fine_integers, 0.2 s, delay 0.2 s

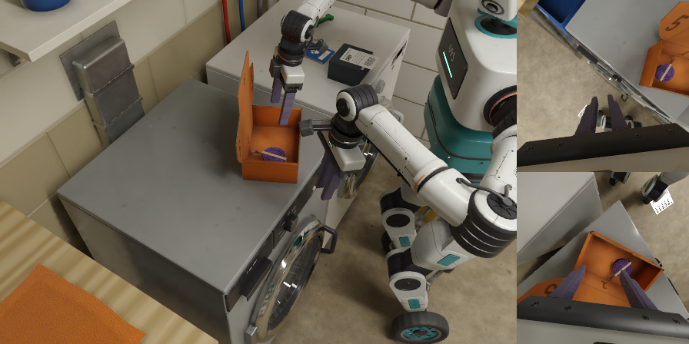R 544 -34 128, 14 2 -99, -29 96 -2, 82. L 427 269 161, 14 0 -99, 34 -94 5, 23. Base. Camera 513 921 962, 6 -65 -75, -100 -8 -1
54385,-3387,12827,-4347,29702,7,8245,42696,26874,16059,30623,5491,2118,2339,0,0,0

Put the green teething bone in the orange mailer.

53380,-15148,12922,-5651,29622,-508,7244,42699,26877,16061,30634,5496,2124,2339,1,5,1
